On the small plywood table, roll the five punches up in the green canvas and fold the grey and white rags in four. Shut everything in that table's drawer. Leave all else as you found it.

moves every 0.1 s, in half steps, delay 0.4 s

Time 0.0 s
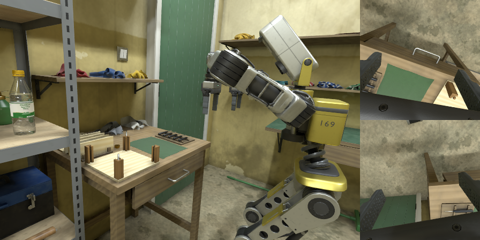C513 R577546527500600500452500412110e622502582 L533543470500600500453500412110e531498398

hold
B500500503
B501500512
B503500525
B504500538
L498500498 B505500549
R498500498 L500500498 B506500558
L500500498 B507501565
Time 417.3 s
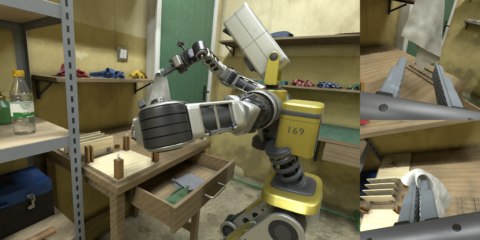C513 R476506508424553538545500589004e565505534 L472550460502497600600500498040e491528340

hold
hold
hold
hold
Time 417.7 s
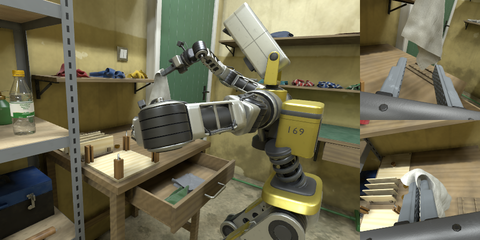C513 R476506508424553538545500589004e565505534 L472550460502497600600500498040e491528340

hold
hold
hold
hold
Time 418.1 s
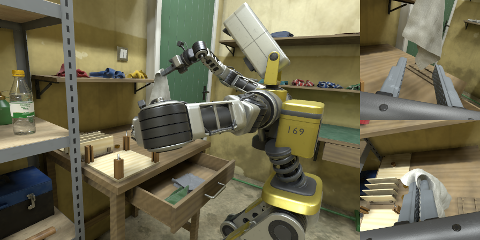C513 R476506508424553538545500589004e565505534 L472550460502497600600500498040e491528340

R500500498500498500500
R502500498
R502500498500496500500 L500500500500502500500e500506498
R502500498500494500500 L500498500e500506500
R502500498500492500500 L500498500498504500500e500504500
R504498498500490500500
R504500496500488500500 L500498500498504500500
R504500496500488500500 L500498502498506500500
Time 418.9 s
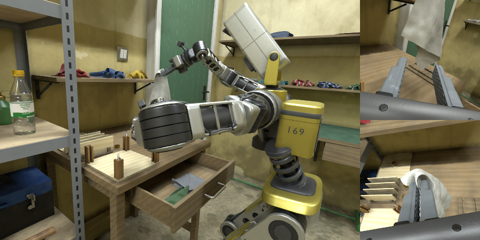C513 R477506508423553536542500591004e566506535 L472550460503497600600500497040e491528340

R505502494500486500500 L500498502498506500500
R505500494500484500500 L502498502498506502500
R505500494500484500500 L502498500498506502500
R505500494500484500500 L502498500496508502500
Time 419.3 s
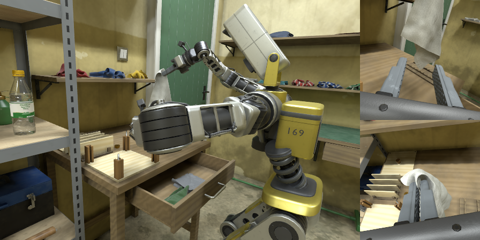C513 R478506507421553530536500593004e568507537 L472549460506498600600500494040e491528341

R505500494500484500500 L500498502496508500500
R506500497500484500500e515504513 L500498502498506500500
R507500495500484500500 L502498500498506502500e496502502
R507500495500484500500 L502498500498506502500e498506500
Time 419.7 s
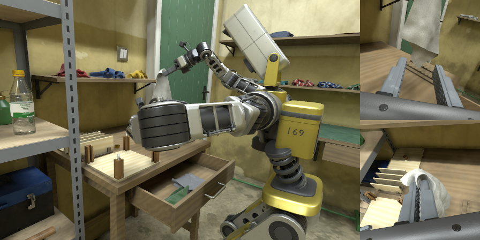C513 R478506506418553521525500597004e570510540 L472549460510500599599501490040e490527341

R507500495500484500500 L500498500498506500500e496502504
R507498495500484500500 L500496502498508500500e493496505
R507500495500486500500 L502498502496508502500
R505502492500484500500 L502498500496506502500
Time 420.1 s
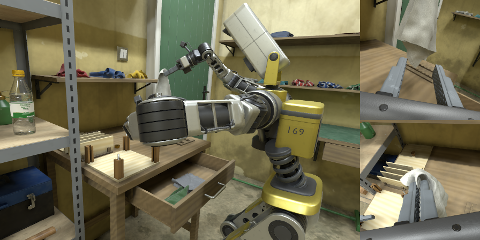C513 R480506505416553511513500599004e573511542 L472549461516502599599502484040e489527342

R507500495500484500500 L500496500498506502500
R508500497500484500500 L500498502498506500500
R507500495500484500500 L500498502498506500500
R507500495500484500500 L500498500498506500500
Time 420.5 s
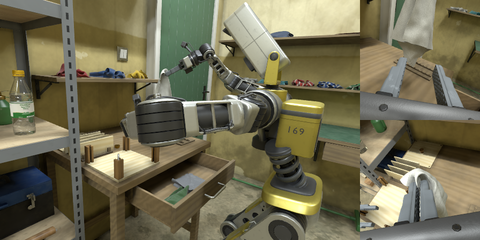C513 R481506504415553502502500600004e575513544 L473548461521505598598501479040e488526343

R507498495498484500500 L502496500498508502500
R507500495498484500500 L502498502496508502500
R507500495500484500500 L502498502496506500500
R507500495500484500500 L500498500498506500500
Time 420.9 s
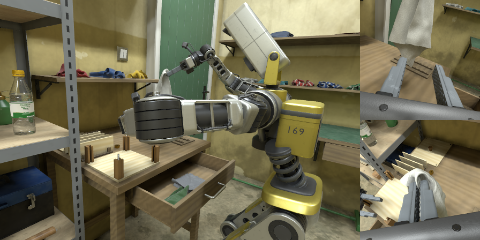C513 R483506503415553491490500599004e577515546 L473548461525506597597501475040e487525345

R509500495500484500500 L500496500498506502500
R509500495500486500500 L500496500498506502500
R509500495500486500500 L502498500498506500500
R507500495500484500500 L500498500498508500500
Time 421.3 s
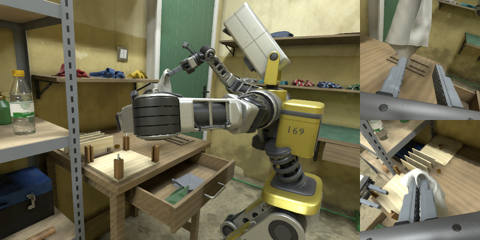C513 R484506501417553481478500597004e578518547 L473547461530509595595501470040e486524346

R507500495500484500500 L500498502498508502500
R507500495500484500500 L502498502496506502500
R509500495500484500500 L502496500496506502500
R509500495500484500500 L500496500498506500500
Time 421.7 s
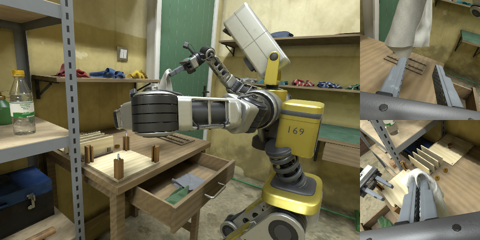C513 R486506500420553472467500594004e579520547 L473546461535510593594501465040e485523348

R509500495500484500500 L500498500498506500500
R509500495500484500500 L500498500498508502500
R509500495500484500500 L502498500498508502500
R509500495500484500500 L502496500498506500500
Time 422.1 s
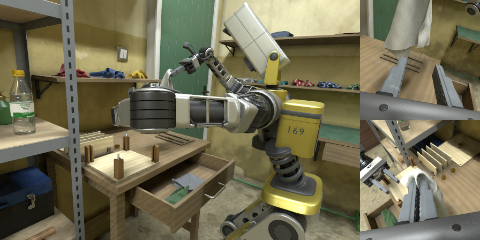C513 R488506499424553461454500589004e579521548 L473546461540513591592501460040e484522349

R507500495500486500500 L500498500498506500500
R506500497500488500500 L500498502498506502500
R506500499500488500500 L500498502498504502500
R506500499500490500500 L500498500498504500500
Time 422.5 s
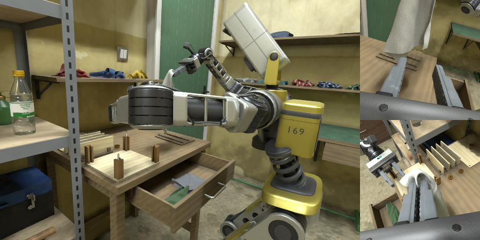C513 R489506498429553453445500584004e578523547 L473545462544515589589501455040e483521351

R504500496500492500500
R502500496500494500500 L502500500498502500500
R502500498500494500500
L500498500500502500500
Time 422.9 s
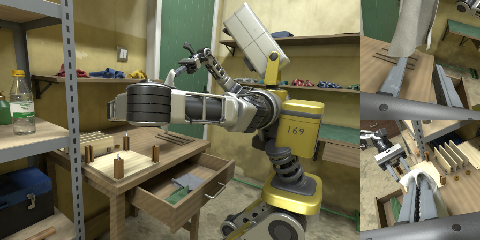C513 R491506498434553447438500578004e578524547 L473545462547516587588501452040e482520353

L500500500500502500500
L500500500
hold
hold
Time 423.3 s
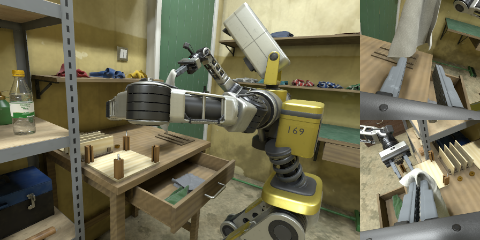C513 R491506497436553444434500575004e577524547 L474545462549517586587500451040e482520353

hold
hold
hold
hold
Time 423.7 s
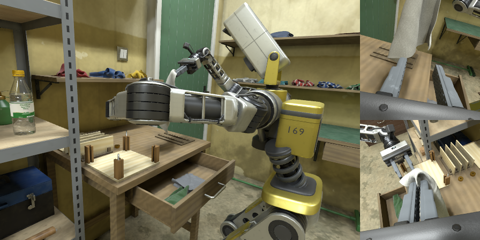C513 R491506497436553444434500575004e577524547 L474545462549517585587500450040e481520354

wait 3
L506500505498502502488
L511500511496504504500
L518500518494506503500
L522502522493506505500
L529502529491508507500e489476529
L535502533489510507500
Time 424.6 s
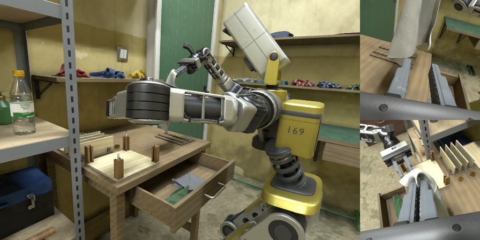C513 R491506497436553444434500575004e577524547 L475545463550519584586500449028e481519355

R502500500 L537504536489508505500
L533508535491506505500
L527508533
L522510528
